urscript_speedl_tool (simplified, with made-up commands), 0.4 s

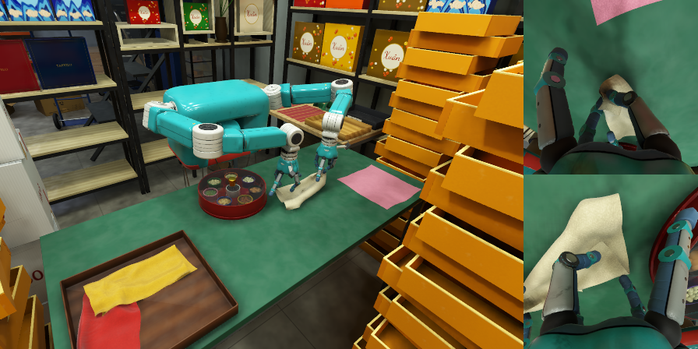R 115 598 898, 0 100 0, -76 0 66, 42, tips 0 -27 123, 94 0 111, 0 28 123, -93 0 111. L 280 582 997, 0 100 1, 87 0 -49, 0, tips 0 0 122, 75 0 122, 0 -13 122, -75 0 122. Base. Camera 648, 2 52 85, 100 -4 0

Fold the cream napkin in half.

right: speedl(in_tool([-0.025, -0.001, 0.027, 0.00, 0.00, 0.11]), a=5)
right: rq_move(170)
right: set_thumb([0.000, 0.000, 0.000])
right: set_index([0.000, 0.000, 0.000])
right: set_middle([0.000, 0.000, 0.000])
right: set_ring([0.000, 0.000, 0.000])
left: speedl(in_tool([0.000, 0.000, 0.000, 0.00, 0.00, 0.00]), a=5)
left: rq_move(255)
left: set_thumb([0.000, 0.000, 0.000])
left: set_index([0.000, 0.000, 0.000])
left: set_middle([0.000, 0.000, 0.000])
left: set_ring([0.000, 0.000, 0.000])
set_base([0.000, 0.000, 0.000])
